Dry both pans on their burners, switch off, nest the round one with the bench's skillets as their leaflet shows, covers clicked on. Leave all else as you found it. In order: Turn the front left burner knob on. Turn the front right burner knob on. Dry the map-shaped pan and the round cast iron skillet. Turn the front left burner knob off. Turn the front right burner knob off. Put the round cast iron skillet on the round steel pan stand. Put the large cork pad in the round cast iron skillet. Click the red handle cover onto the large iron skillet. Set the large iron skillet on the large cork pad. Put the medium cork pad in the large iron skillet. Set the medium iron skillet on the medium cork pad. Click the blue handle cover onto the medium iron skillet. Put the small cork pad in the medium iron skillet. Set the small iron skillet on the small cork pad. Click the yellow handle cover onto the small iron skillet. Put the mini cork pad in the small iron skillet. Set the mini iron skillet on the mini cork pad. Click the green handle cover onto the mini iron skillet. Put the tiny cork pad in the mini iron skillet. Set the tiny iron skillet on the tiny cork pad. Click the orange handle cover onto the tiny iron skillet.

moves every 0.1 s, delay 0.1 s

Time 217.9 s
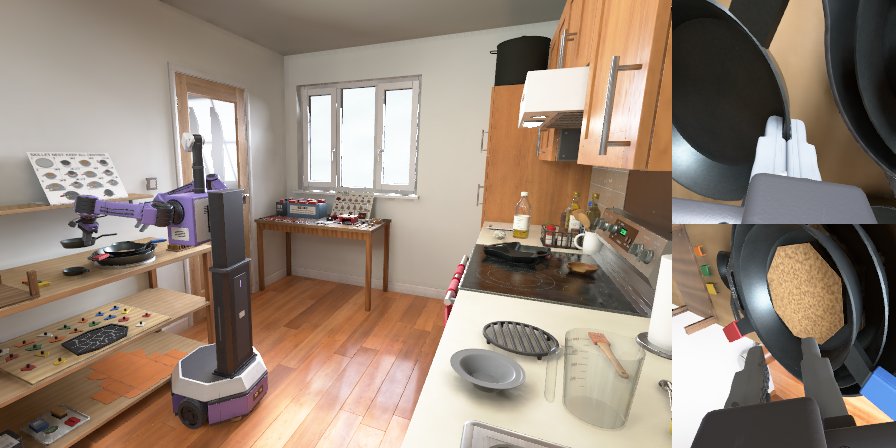C511 R224603750468566432528575559028e302543841 L168618723471594515584533457005e231556645

hold
L501496501
hold
hold
hold
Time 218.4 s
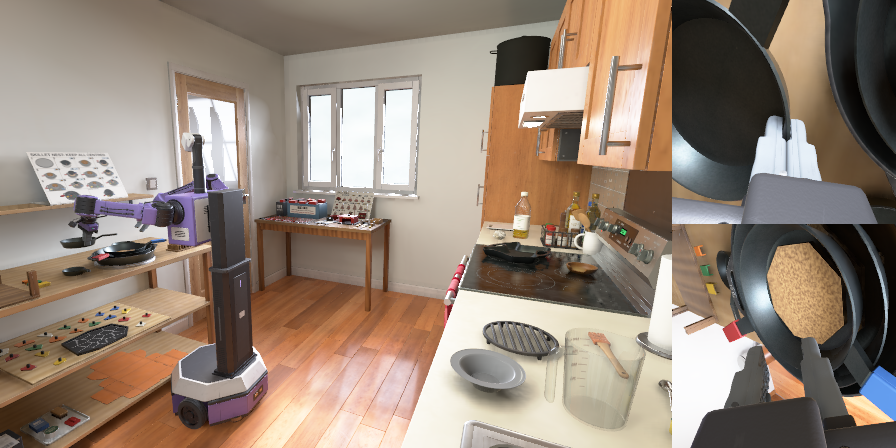C511 R224604750468566432528575559028e302543841 L168618723470594515584534457005e231556645

R503499500 L501494501
hold
hold
hold
L501496500502500502500
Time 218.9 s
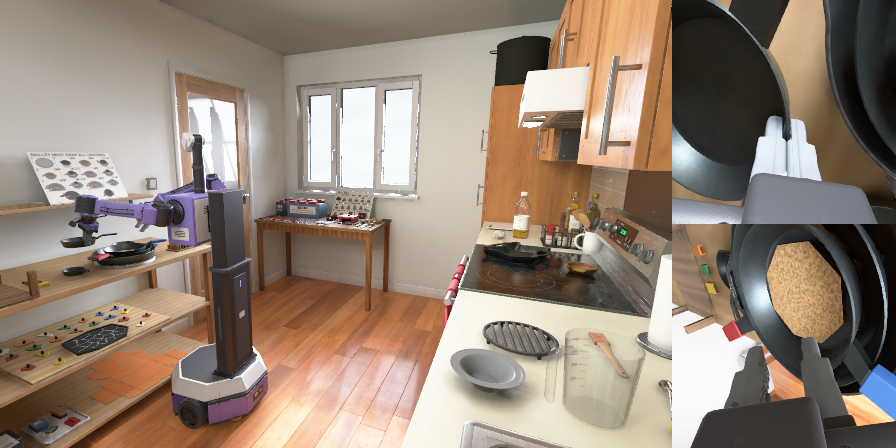C511 R225603750468566432528575559028e303543842 L168618723470594515584534457005e231555645

hold
hold
R502492515500500501472 L510489494502507502500
R502485530 L519482488502515502500
R502478542 L525479484502521502500
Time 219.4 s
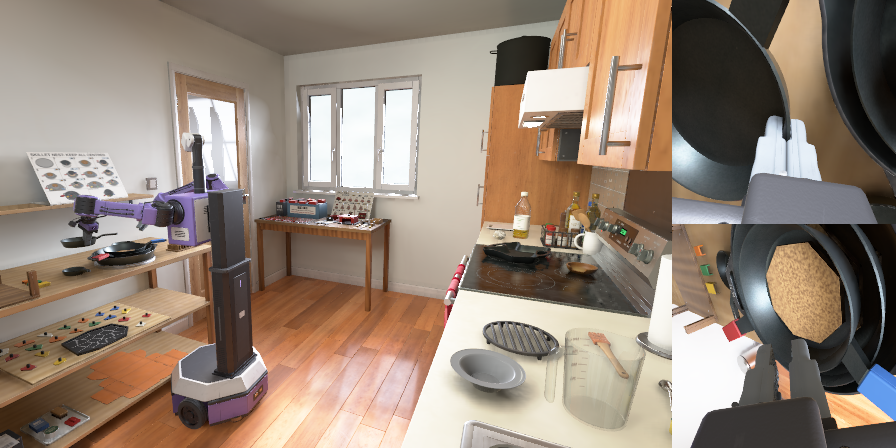C511 R225603752468566432528575560000e303543842 L169617722471594517582534454005e231555644

R503476547500500500500e530510520 L527480484501524502500e514505470
R503476549e529511518 L526485486501524502500e513507473
R502476550 L524489488501524502500e512507477
R501477550 L522493489502524502500e511508480
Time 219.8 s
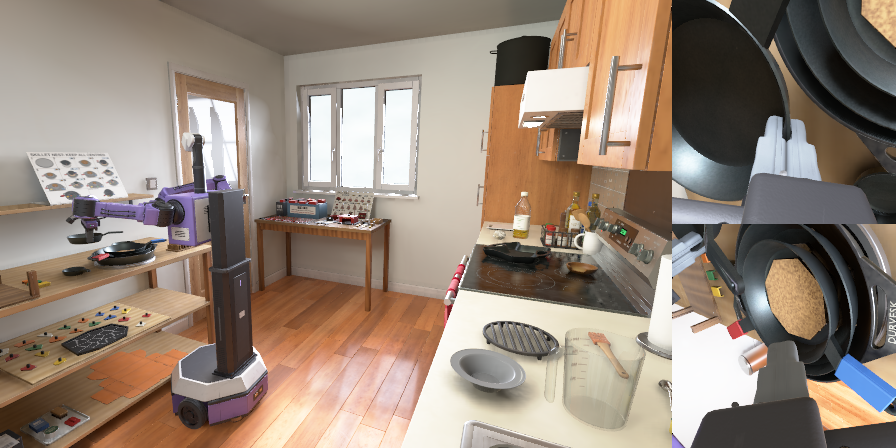C511 R225595769467566432528575559000e315546849 L178612717476594524566534433005e236557633

R501477547 L522495490502524502500e510508483
R502483534 L522496491502523501500e510508484
R502489520 L521497492502523501500e509507486
L520498494502523501500e508507488
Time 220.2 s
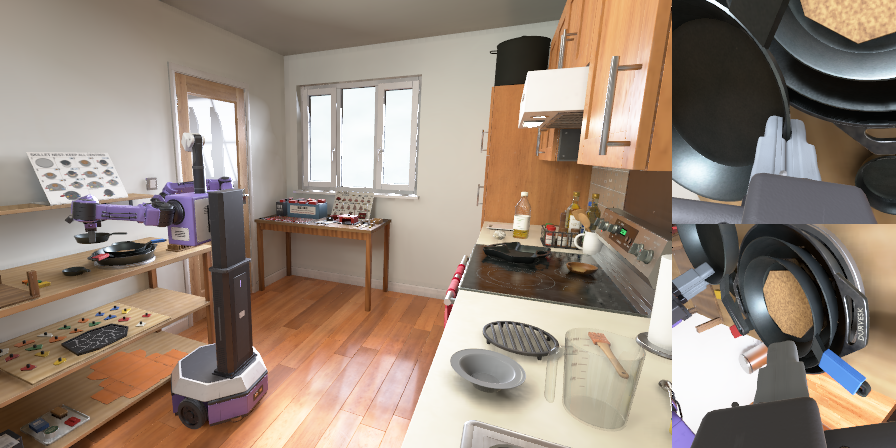C511 R225589780468566432528575559000e320548852 L184612714482594529549534420005e239558628

L519499494502523501500
L519499495502523501500
L519498496502523501500
L519498498502523501500
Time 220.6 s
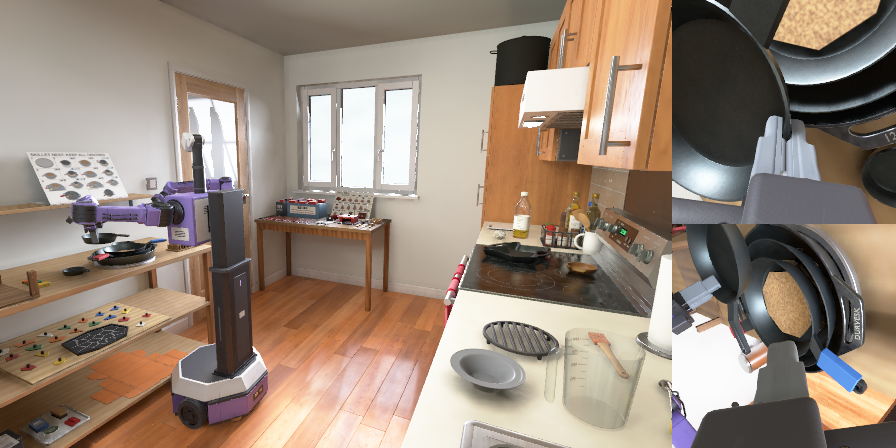C511 R225589782468566432528575559000e321548852 L189612712489594532527534410005e241560625

L519498499502523500500
L518498499502523500500
L518498500502523500500
L518498501502523500500
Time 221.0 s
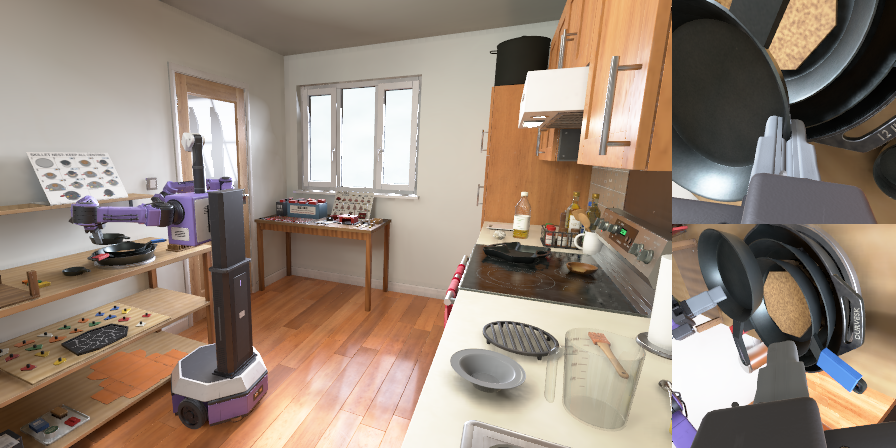C511 R225589782468566432528575559000e321548852 L195613712497594534503534406005e242561623

L518498502502523500500
L518498503502523500500
L519498504502523499500
L518500504502522499500e495505506
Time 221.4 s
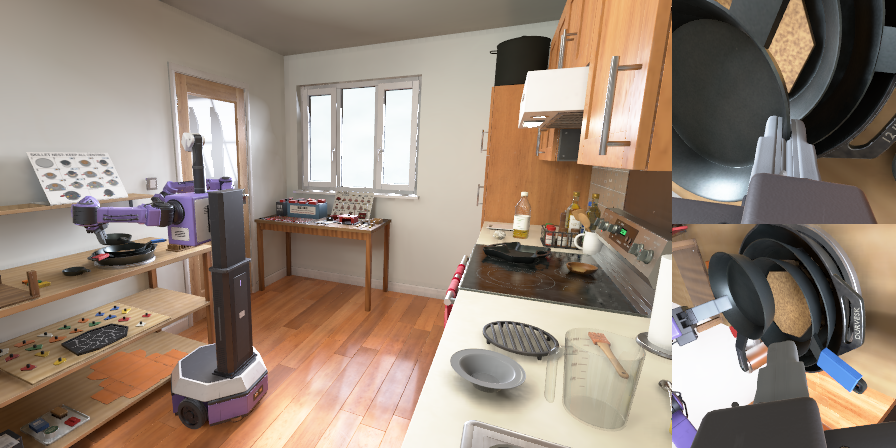C511 R225589782468566432528575559000e321548852 L201613712506594533476533409005e242561623

L517502505502520499500
L514508504502516499500
L511514503502512499500
L508522502502508498500
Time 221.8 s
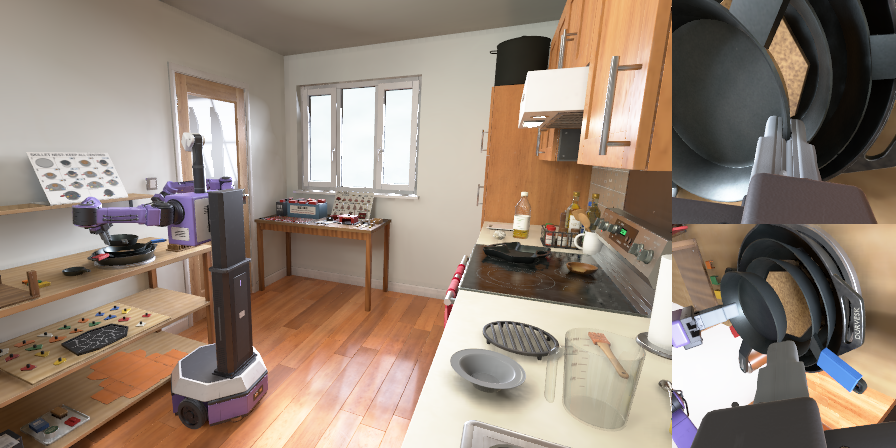C511 R225589782468566432528575559000e321548852 L205616714513594531459533415005e241563624

L505526501
L503525500
L502521500
L502515500502500498500
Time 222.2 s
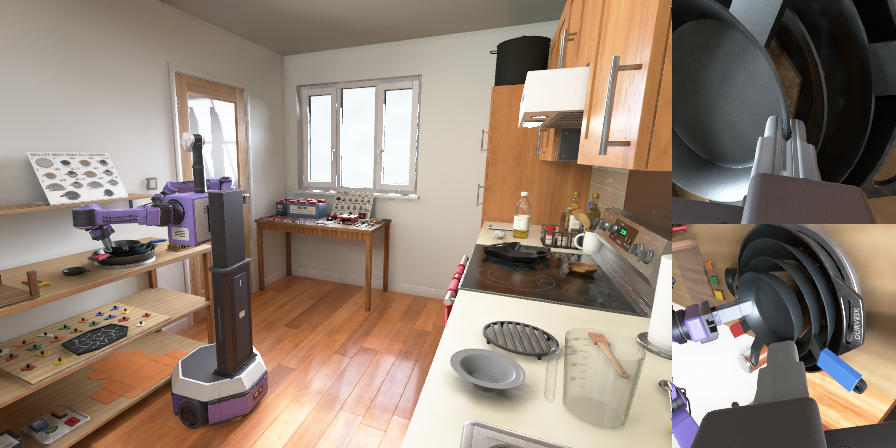C511 R225589782468566432528575559000e321548852 L206625714514594530456534417005e241566625

L502509500
L502504500
hold
hold
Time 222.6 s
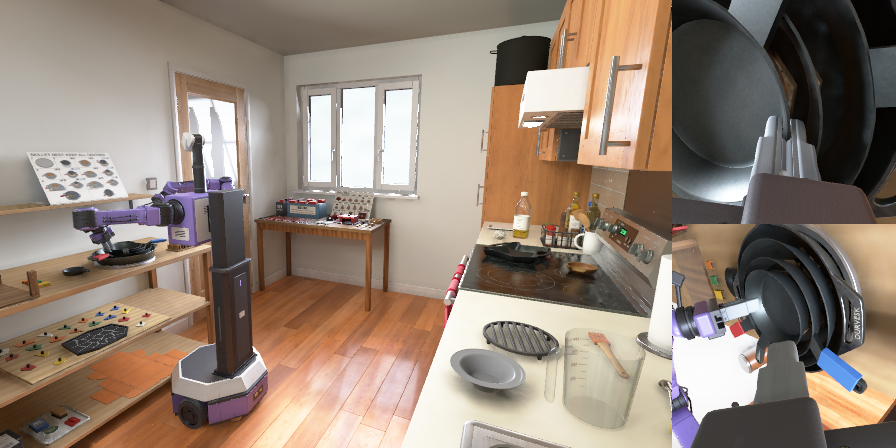C511 R226588781468566432528575559000e321548852 L206628714516594532457535417005e240566625

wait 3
R500500500
hold
hold
L500501500499500500510
L500501500499500500508
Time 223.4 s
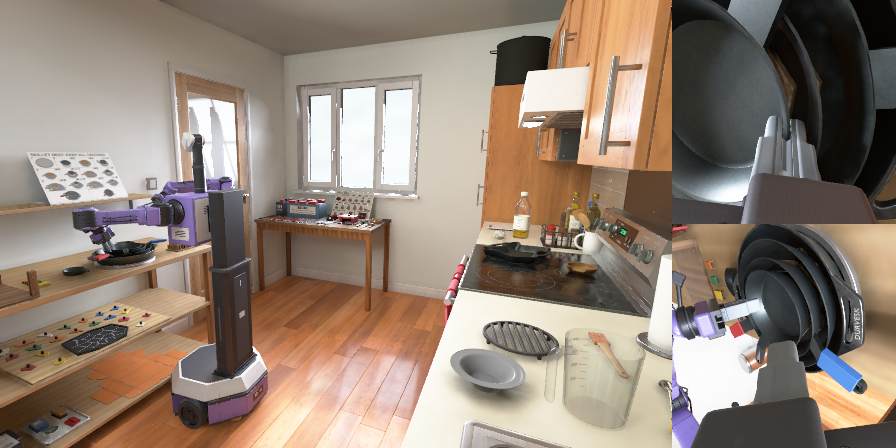C511 R225589781468566432528575559000e320548852 L207628714516594531457535417009e240566625

hold
hold
L499495498
L497485495
L496474492
